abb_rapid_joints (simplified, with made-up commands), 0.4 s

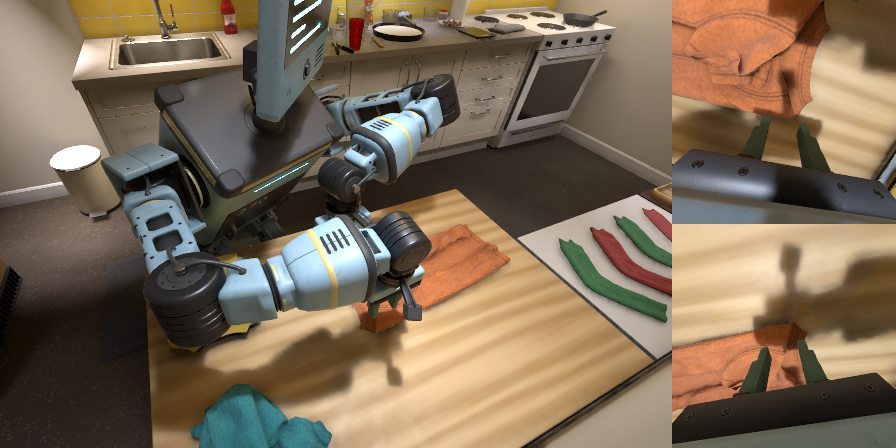R joints 136 21 -92 88 -76 90 -92, 539 -56 75, -5 7 -100, -35 -94 -5, 38. L joints 151 12 -101 116 106 -76 79, 392 -4 69, 10 1 -100, -35 -93 -5, 38. Torso joints 272. Base. Camera 706 -415 648, -47 56 -68, 74 67 4
T_ROB_R: MoveAbsJ [136.0,20.6,-92.2,87.5,-75.8,89.6,-92.5], v10, fine, tool0;
T_ROB_R: g_MoveTo 37.7;
T_ROB_L: MoveAbsJ [151.2,12.0,-101.4,115.6,105.6,-76.4,78.6], v10, fine, tool0;
T_ROB_L: g_MoveTo 38.0;
Set_torso [272.0];
Set_base [0.0,0.0,0.0];

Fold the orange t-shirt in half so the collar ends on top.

T_ROB_R: MoveAbsJ [136.0,23.8,-92.1,90.1,-76.0,89.6,-90.9], v40, fine, tool0;
T_ROB_L: MoveAbsJ [150.6,9.8,-100.7,113.5,105.6,-76.7,77.2], v30, fine, tool0;
Set_base [-0.8,0.0,1.7];
